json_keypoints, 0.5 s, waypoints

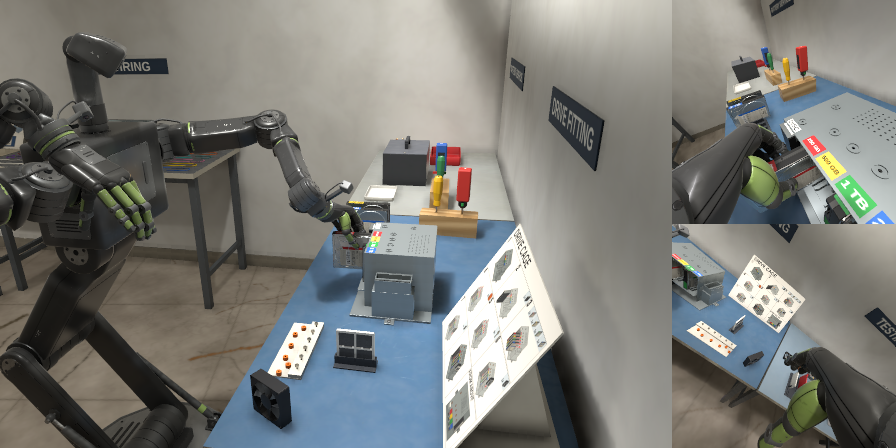R 311 -368 379, 0 0 -100, 100 0 0, 96, tips 15 -12 123, 21 106 124, 4 106 125, -13 107 122, -28 104 102. L 607 198 131, 45 2 -89, -11 -99 -8, 28, tips 15 -25 124, 21 -69 125, 4 -67 125, -13 -67 122, -28 -67 110. Base. Camera 828 -1040 676, -21 91 -37, 98 21 -3
{"right": {"points": [310.7, -368.1, 499.3, 252.5, -367.8, 379.4, 368.5, -367.9, 379.2], "thumb": [14.9, -12.0, 123.1], "index": [21.1, 105.6, 124.2], "middle": [3.9, 106.3, 125.3], "ring": [-12.5, 106.7, 121.6], "little": [-28.2, 104.3, 102.2]}, "left": {"points": [553.0, 195.7, 238.8, 603.8, 174.5, 129.5, 609.2, 221.9, 133.4], "thumb": [14.7, -25.4, 124.0], "index": [21.2, -69.2, 125.2], "middle": [3.6, -67.4, 125.3], "ring": [-13.1, -66.9, 121.8], "little": [-28.0, -67.3, 109.6]}, "base": [0.0, 0.0, 0.000]}

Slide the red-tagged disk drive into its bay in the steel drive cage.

{"right": {"points": [310.8, -367.8, 499.3, 252.6, -367.6, 379.4, 368.6, -367.6, 379.2]}, "left": {"points": [534.0, 195.9, 238.6, 585.1, 171.9, 129.5, 589.7, 224.2, 132.9], "thumb": [14.7, -23.2, 123.9], "index": [21.2, -70.1, 125.2], "middle": [3.7, -70.8, 125.3], "ring": [-13.1, -71.5, 121.8], "little": [-28.0, -73.4, 109.6]}, "base": [0.0, 0.1, 0.000]}
